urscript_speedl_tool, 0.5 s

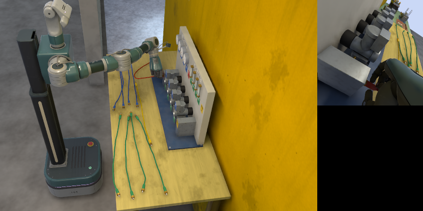R 66 1218 1584, 15 99 3, 16 1 -99, 7, tips 17 31 106, 18 63 108, 6 44 74, -10 41 66, -21 39 59. Base. Camera 1295, 3 68 73, 100 -5 0

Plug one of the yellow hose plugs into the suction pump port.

speedl(in_tool([-0.036, 0.011, -0.059, -0.01, 0.00, 0.03]), a=5)
rq_move(235)
set_thumb([0.000, 0.000, 0.000])
set_index([0.000, 0.000, 0.000])
set_middle([0.000, 0.000, 0.000])
set_ring([0.000, 0.000, 0.000])
set_little([0.000, 0.000, 0.000])
set_base([0.000, 0.000, 0.000])
